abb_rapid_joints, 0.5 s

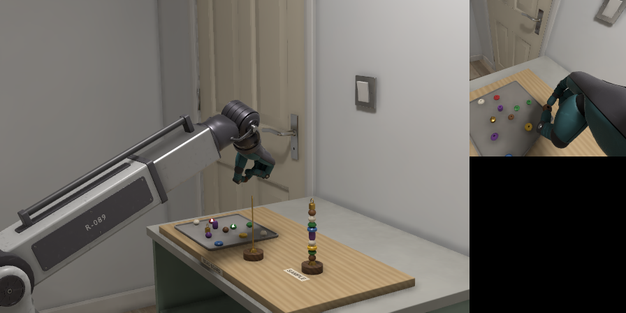R joints -11 110 136 24 -76 -4, 687 230 172, -13 32 -94, 92 40 1, 0, tips 18 34 104, 19 60 104, 6 33 77, -8 30 70, -17 31 63. Torso joints 481. Base. Camera -90 -1268 615, 44 87 -22, 89 -45 -3
MoveAbsJ [-10.8,110.3,136.1,24.3,-76.1,-4.4], vmax, fine, tool0;
g_MoveTo 0.0;
Set_thumb [17.7,34.2,103.9];
Set_index [18.7,59.5,104.1];
Set_middle [6.4,33.3,77.4];
Set_ring [-7.9,29.6,70.3];
Set_little [-17.1,30.6,62.6];
Set_torso [480.7];
Set_base [0.0,0.0,0.0];

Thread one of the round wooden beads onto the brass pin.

MoveAbsJ [0.4,112.6,107.1,30.2,-83.8,-13.6], vmax, fine, tool0;
Set_thumb [18.4,35.6,102.2];
Set_index [19.7,56.4,102.1];
Set_middle [6.3,33.2,77.2];
Set_ring [-8.2,29.0,69.4];
Set_little [-16.8,30.6,63.7];
Set_base [-0.1,0.0,0.0];
